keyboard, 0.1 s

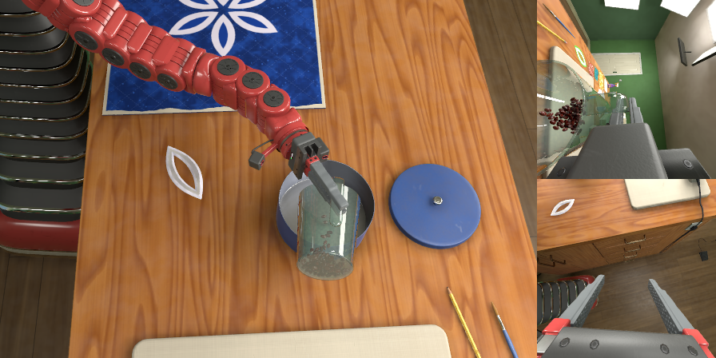R -571 903 379, 42 90 -11, -25 0 -97, 80. L 177 942 449, 49 -9 -87, 2 -99 11, 10. Camera 1196, 5 88 47, 100 -6 0

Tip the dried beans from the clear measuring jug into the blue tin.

L> d1 w5 k1 x10
